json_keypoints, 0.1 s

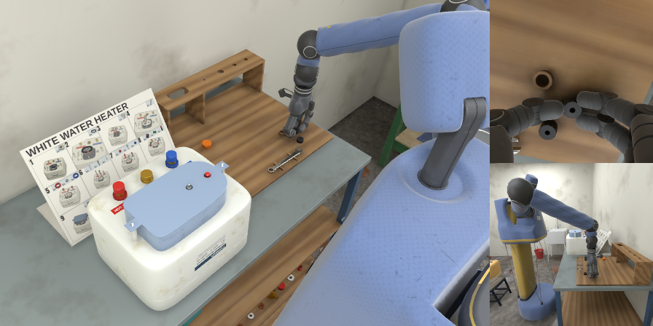R 701 -534 18, 0 1 -100, 24 -97 -1, 15, tips 0 -21 158, 15 16 160, -15 17 160. Base. Camera -84 528 1113, 50 -52 -70, -67 -74 7
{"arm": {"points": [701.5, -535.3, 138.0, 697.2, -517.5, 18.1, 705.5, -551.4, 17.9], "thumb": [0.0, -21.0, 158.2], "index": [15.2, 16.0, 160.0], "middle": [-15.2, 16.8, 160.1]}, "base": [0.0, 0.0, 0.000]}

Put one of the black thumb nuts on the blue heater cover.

{"arm": {"points": [701.5, -534.6, 150.4, 699.0, -523.9, 30.5, 703.8, -543.7, 30.4], "thumb": [0.0, -18.3, 157.1], "index": [15.2, 13.8, 158.9], "middle": [-15.2, 14.1, 159.2]}}
